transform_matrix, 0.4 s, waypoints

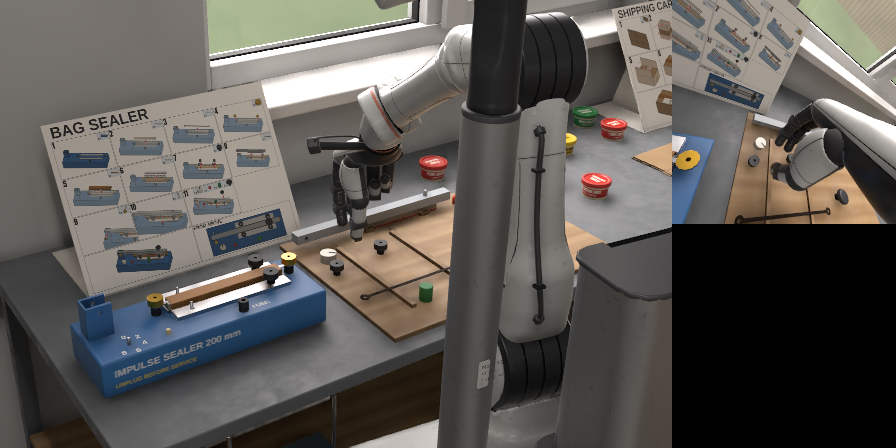R 603 -46 104, 1 0 -100, 97 -23 1, 31, tips 21 40 177, 34 92 178, 9 92 178, -14 57 94, -30 56 85. Base. Camera -729 631 887, 80 -39 -47, -43 -90 1
matrix: 0.235 0.972 0.008 0.603 0.972 -0.235 -0.003 -0.046 -0.001 0.009 -1.000 0.104; gripper: 0.031; thumb: 0.021 0.040 0.177; index: 0.034 0.092 0.178; middle: 0.009 0.092 0.178; ring: -0.014 0.057 0.094; little: -0.030 0.056 0.085
base: 0.000 0.000 0.000

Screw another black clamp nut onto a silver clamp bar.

matrix: -0.072 0.997 0.001 0.632 0.997 0.072 -0.001 -0.118 -0.001 0.001 -1.000 0.072; thumb: 0.021 0.040 0.176
